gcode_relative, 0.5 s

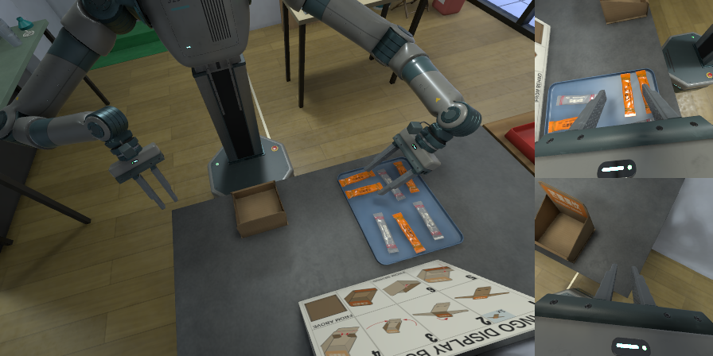R 531 -245 152, 47 17 -86, 34 -94 0, 30. L 619 391 84, -1 -58 -81, -100 2 0, 80. Base. Camera 929 30 763, -53 4 -85, 25 96 -11

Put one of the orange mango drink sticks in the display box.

T1 G91 G1 X0.1 Y0.1 Z0.4
T2 G91 G1 X-5.3 Y-7.0 Z-51.5 A0.0 B0.0 C-0.5 S33.5
